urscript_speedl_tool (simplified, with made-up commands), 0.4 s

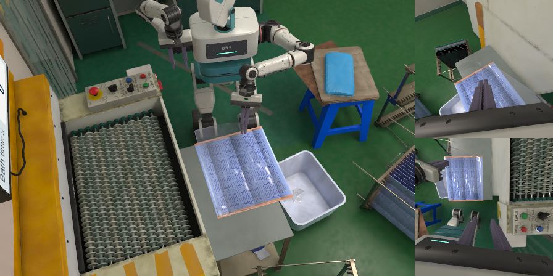R -190 1205 1200, 0 100 0, -99 0 -10, 39. L 74 1434 1010, -9 83 -56, -99 -1 14, 2. Camera 2361, -5 83 56, 100 6 0

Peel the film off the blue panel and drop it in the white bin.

right: speedl(in_tool([0.000, 0.000, 0.000, 0.00, 0.00, 0.00]), a=5)
right: rq_move(178)
left: speedl(in_tool([0.088, -0.034, -0.186, -0.15, 0.22, 0.22]), a=5)
left: rq_move(255)
